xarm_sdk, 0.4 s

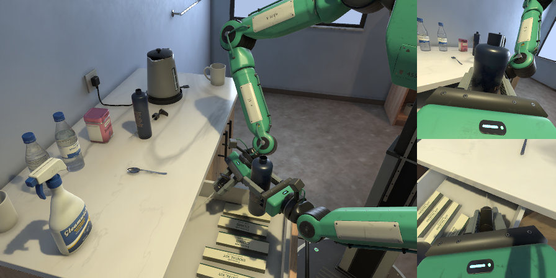R 400 -440 129, 67 -32 -67, -42 -91 1, 29. L 394 -310 257, -17 -99 0, -99 17 -1, 55. Camera 951 36 850, -59 -56 -58, -69 73 0
right.set_servo_cartesian([400.2, -439.8, 128.5, 178.9, -48.2, -24.3])
right.set_gripper_position(227)
left.set_servo_cartesian([394.4, -310.2, 256.8, -78.9, -89.6, 159.2])
left.set_gripper_position(421)

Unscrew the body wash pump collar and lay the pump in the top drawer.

right.set_servo_cartesian([416.8, -439.9, 87.4, 178.9, -47.3, -24.2])
right.set_gripper_position(223)
left.set_servo_cartesian([394.4, -310.5, 257.0, -77.9, -89.6, 158.2])
left.set_gripper_position(380)
